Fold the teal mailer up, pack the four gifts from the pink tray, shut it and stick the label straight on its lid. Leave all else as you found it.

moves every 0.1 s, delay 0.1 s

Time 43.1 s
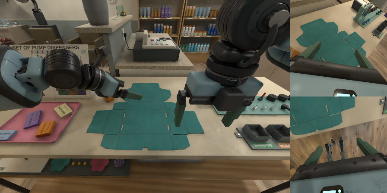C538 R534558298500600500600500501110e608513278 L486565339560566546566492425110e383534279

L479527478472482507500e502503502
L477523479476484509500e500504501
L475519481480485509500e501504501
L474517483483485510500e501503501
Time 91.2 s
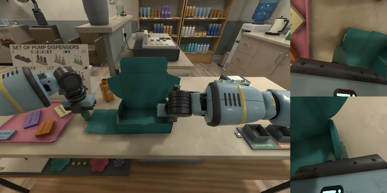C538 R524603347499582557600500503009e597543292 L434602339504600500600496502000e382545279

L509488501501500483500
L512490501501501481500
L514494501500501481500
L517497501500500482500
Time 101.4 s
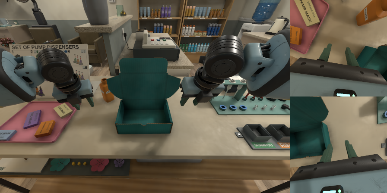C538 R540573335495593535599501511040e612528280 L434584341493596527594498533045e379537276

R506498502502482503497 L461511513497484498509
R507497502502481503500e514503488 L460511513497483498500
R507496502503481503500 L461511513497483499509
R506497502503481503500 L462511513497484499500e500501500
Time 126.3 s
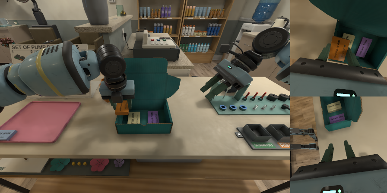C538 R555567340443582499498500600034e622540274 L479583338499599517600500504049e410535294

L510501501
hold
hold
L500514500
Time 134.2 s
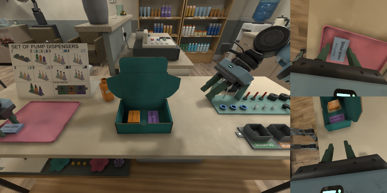C538 R555566339443582499498500600034e622540274 L355603325483599500498500600053e359544248

L500500500500500500496
hold
L500500500500500500496
hold
L500500500500500500496
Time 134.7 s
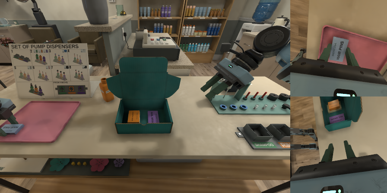C538 R555566339443582499498500600034e622540274 L355603325483599500498500600044e359544248

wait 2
L509481501500504500500
L520464502500509500500
L534468503500513500500
L546484504499515500500e504493508
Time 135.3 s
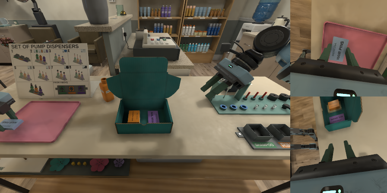C538 R555566339443582499498500600034e622540274 L361594326483599502507499600044e359542248

L552493506499515500500e506494512
L553495506500515500500e507496514
L553495505500516500500e508498515
L552494505500516500500e510497518
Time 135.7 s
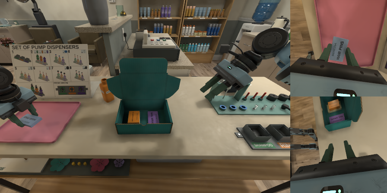C538 R555567340443582499498500600034e622540274 L386591328483598506533500594044e363541255

L553494505500515500500e513496522
L552494505500515500500e514497522
L553494505500516499500e516496523
L553494504500516499500e519496525
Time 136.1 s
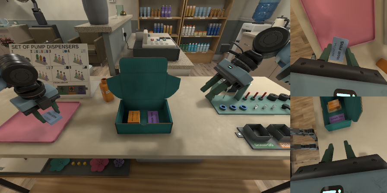C538 R555566340443582499498500600034e622540274 L406588330485598509552500586044e367539262

L552494505500515500500e521494525
L552494505500515500500
L553494505500516499500
L553495504500516500500
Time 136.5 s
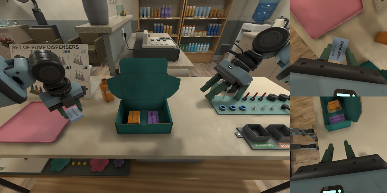C538 R555567340443582499498500600034e622540274 L429586332488598512570500571044e376537273

L552494505500515500500
L552494505500515500500e532492523
L553494505500515500500
L553494505500516500500
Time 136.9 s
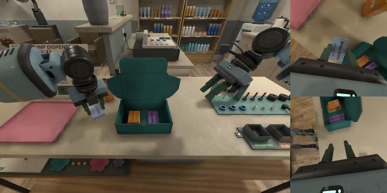C538 R555567340443582499498500600034e622540274 L452583334491598515585500553044e390535284

L553496505500516499500
L552497505500515499500
L552500504501515500500e541497515
L552502504501516500500e543497513
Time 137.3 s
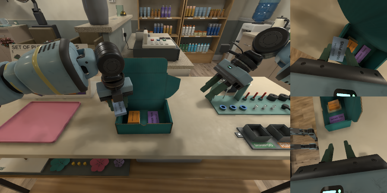C538 R555566340443582499498500600034e622540274 L476582336495599516595500531044e407534293

L552502505500516500500e542501510
L552503505500515500500e544503508
L553504505500513500500e546502505
L549503504501510500500e544499502
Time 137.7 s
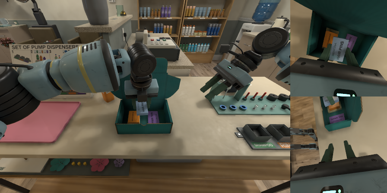C538 R555566340443582499498500600034e622540274 L499583338498599517600500508044e426534297

L530501502e527500500
L510500501500501499500
hold
hold
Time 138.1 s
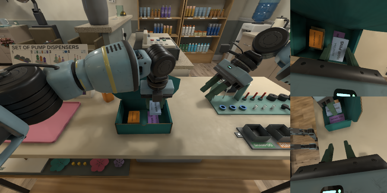C538 R555567340443582499498500600034e622540274 L510584339500599517600500502044e439534298

L500513500
L500527500
L500534500
L500532499
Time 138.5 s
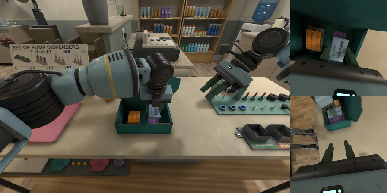C538 R555567340443582499498500600034e622540274 L509591339500599517600500502044e438538299

L500526499
L500517500501500500513
L500508500e499501500
hold
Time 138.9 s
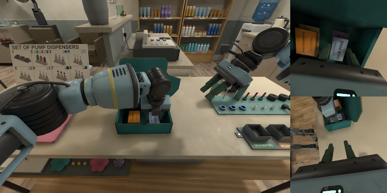C538 R555567340443582499498500600034e622540274 L510601339500598517600500502056e438544299

L500500500
hold
hold
R498500503 L500484500500503500500
R496501506 L500468500500507500500
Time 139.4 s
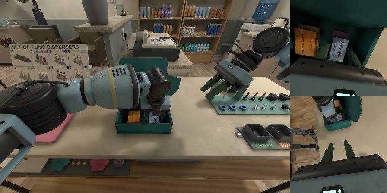C538 R555566340443582499498500600034e622540274 L510601339500598518600500502057e438544299

R495500508 L499462500500512500500
R496500508 L497464500500516500500
R495500508 L491466500500517500500e487482498
R495501507 L484468500500518500500e480482497
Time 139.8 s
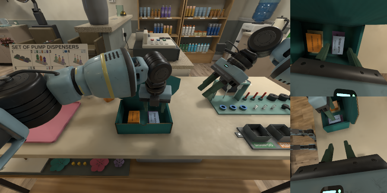C538 R553566343443582499498500600034e619540276 L509586339503598517599500485057e436537298

R495501507 L476475500501518500500
R495500508 L469484500501518500495
R495500508 L465489500500518500500
R495500507 L464490500500518500493
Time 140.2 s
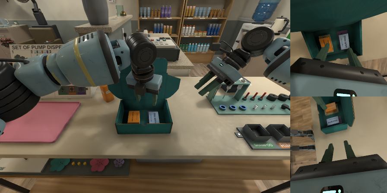C538 R551567346443582499498500600034e616540279 L499576339508598517591500459055e425532297

R496500507 L464491499500518500500
R496500508 L465491499500518500496
R495501508 L464492500500517500500e470498490
R495501507 L464491500500517500496
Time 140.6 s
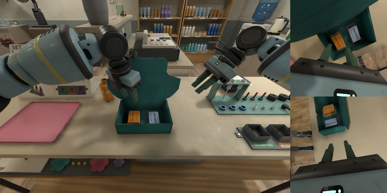C538 R549567349442582499498500600034e612540282 L484571339513598514576499435044e410533294

R495501507 L464491500501518500500
R496500507 L464491500501518500496
R496501508 L464492500500518501500
R495501508 L465491502500518501500
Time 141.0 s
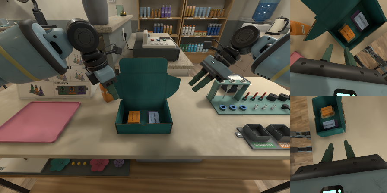C538 R547567352443582499498500600034e609539284 L468567339517598511556499417036e397533288

R495501508 L466491507500518500500
R495501507 L469492514500518500500
R495501507 L479495524501518500500e505496503
R495501508 L490497531501518500497
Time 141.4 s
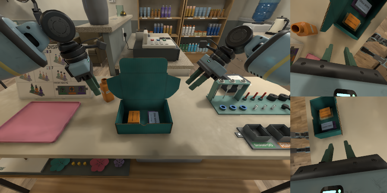C538 R545568356443582499498500600034e605539287 L453563342519598505531499405036e392534285

R496502508 L502500534501518501500
R496502507 L508503533501517501500
L508503520501510500500
hold
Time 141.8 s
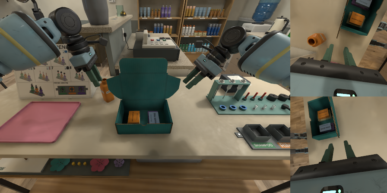C538 R543569359443582498498500600034e601539289 L452564357521598500503499400033e405532292

hold
L500500500500500501500
hold
hold
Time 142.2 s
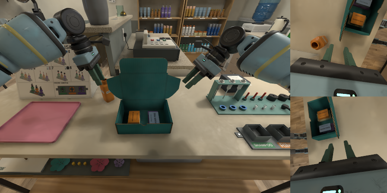C538 R543568359443582499498500600034e601539289 L453564357521598500502500400033e406532292

hold
hold
hold
R491502500 L509502500
R482503500e493498504 L518503501
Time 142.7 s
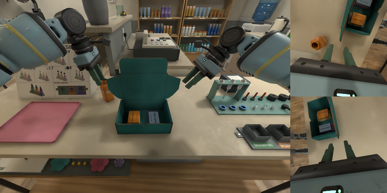C538 R543568359443582499498500600034e601539289 L453564357520598500502500400033e406532292

R478504500 L521504501
R480503500 L520504500
R488502500 L512503500
R496501500
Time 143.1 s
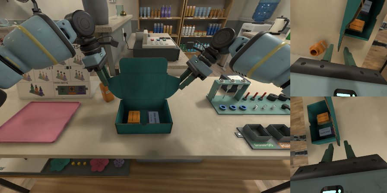C538 R534570359443582499498500600034e597539291 L462565357520598500502500400033e411533294

hold
R500500500500500500466 L500500500500501500467
hold
hold
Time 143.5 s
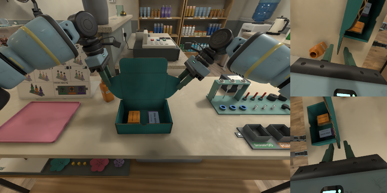C538 R533570359443582499498500600025e597539291 L462565358520598500502500400028e411533294

hold
hold
hold
R500500499501501500500 L500500500501498500500
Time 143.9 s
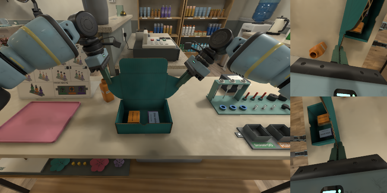C538 R533570359443582499498500600002e597539291 L462565357520598500501499400002e411533294

R500500495502508500500 L500500495502492499500e486499495
R500501490503515500500 L501500489504485499500
R500501488504517500500 L501500487504482499500
R499502489503518501500 L502500489504482498500
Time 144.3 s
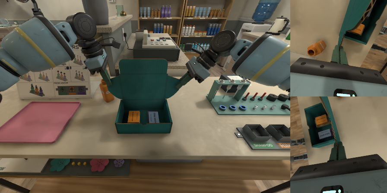C538 R533570357443582508510497599002e604540288 L462566355520598505513503401002e406533292

R499502490503518501500 L502500490504482498500
R498503490503518501500 L503500490504482498500
R498503491503518501500e515495488 L503501491504482497500
R497503491503518501500e512493489 L504501491504482497500e488498495
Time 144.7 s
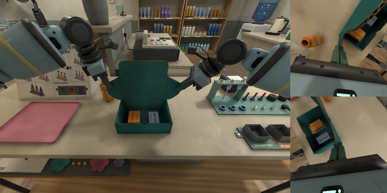C538 R533570353446579528536491593002e614540281 L463567351518597517539508408002e399534289

R497504492503518502500e508493492 L504501491504482497500e490494495
R497504492503518502500e506496494 L505501492504481497500
R496505492503519502500e503499497 L505502492504481496500
R496505493503518502500e501499499 L505502492504482496500
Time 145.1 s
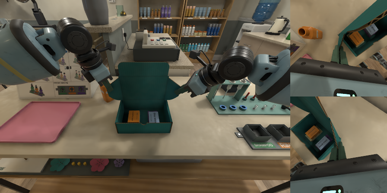C538 R531570349453575547560487579002e618537277 L465567347515595528563512423002e395533287

R496505493503518503500 L506502492504483496500
R496505494503518503500 L506502493504483496500
R495505494502518503500 L506502493504482495500
R495505495502518503500 L506503494504482495500
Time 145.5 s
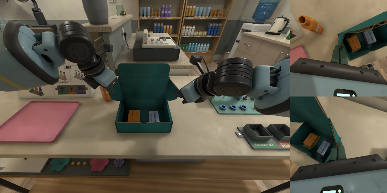C538 R529571345464569563580487559002e618536277 L467567343511592538582513444002e394533286

R495506495503518503500 L507503495504482494500
R495506496503518504500 L507502495504483494500
R494506497503518504500 L507502495504483494500
R494506497503518504500 L507502495504483494500e505498502
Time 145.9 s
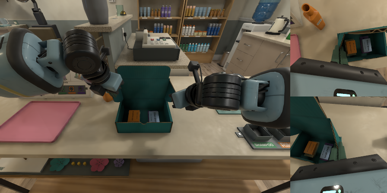C538 R526572343478563575593491536002e613539281 L470569340506589546594510468002e395533287

R494506497503518505500 L507502496504483494500
R495506498503518505500 L508502497504483493500
R494506499503518505500 L507503497504483493500
R495506499504517505500 L507503497505484493500
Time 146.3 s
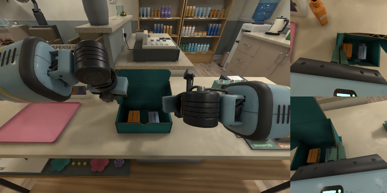C538 R523575341495556583600499507002e601544289 L473571339499585553600502498002e399535290

R498509498508511503500 L504506495509490495500
R501512496512505501500e494511503 L502509493513497498500
R502513495513502499500e496511502 L500510492514500499500e495506497
R502513496514502499500e495514502 L500511492515500500500e495506498
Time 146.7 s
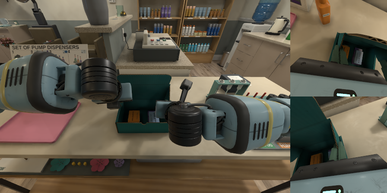C538 R521577340502545589600505496002e598547291 L475574337497577564600497509002e400537290

R502514497514502499500e495515502 L500511493515500500500
R502513497513502499500 L501510494514500500500
R502509499508502499500 L501506496508500499500
L500501498503500499500
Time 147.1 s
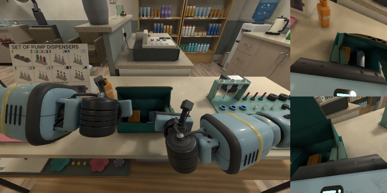C538 R521581337502524597600506497002e596552291 L475578334496561579600495508002e399541290

hold
R502502501
L500499500500500499520
hold
